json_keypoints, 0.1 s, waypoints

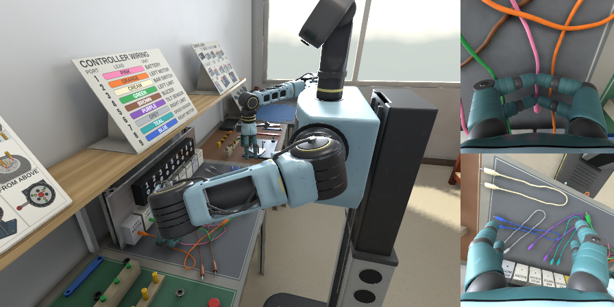R 335 -327 178, 0 0 -100, -39 92 0, 112, tips 19 -66 131, 19 66 131, -19 66 131, -19 -66 131. L 503 106 2, 6 0 -100, 5 100 0, 0, tips 19 5 110, 19 -7 110, -19 -8 109, -19 8 109. Base. Camera 99 666 660, 28 -85 -44, -96 -29 -4
{"right": {"points": [335.4, -327.4, 297.7, 361.1, -387.7, 177.6, 309.6, -266.5, 177.9], "thumb": [18.6, -66.0, 131.1], "index": [18.6, 66.0, 131.1], "middle": [-18.6, 66.0, 131.1], "ring": [-18.6, -66.0, 131.1]}, "left": {"points": [495.1, 106.6, 122.0, 503.0, 116.4, 2.2, 502.1, 96.4, 2.2], "thumb": [18.6, 5.0, 109.9], "index": [18.6, -6.6, 110.0], "middle": [-18.6, -7.5, 108.8], "ring": [-18.6, 7.8, 108.9]}, "base": [0.0, 0.0, 0.000]}

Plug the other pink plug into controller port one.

{"right": {"points": [334.4, -327.1, 298.0, 360.1, -387.7, 178.0, 309.7, -266.1, 178.1], "thumb": [18.6, -65.8, 131.2], "index": [18.6, 65.7, 131.2], "middle": [-18.6, 65.7, 131.2], "ring": [-18.6, -65.7, 131.2]}, "left": {"points": [491.7, 105.4, 162.5, 498.0, 115.1, 42.6, 497.1, 95.1, 42.7], "thumb": [18.6, -1.0, 104.9], "index": [18.6, 2.4, 103.1], "middle": [-18.6, 0.5, 103.8], "ring": [-18.6, -0.2, 103.9]}, "base": [0.0, -0.1, 0.000]}
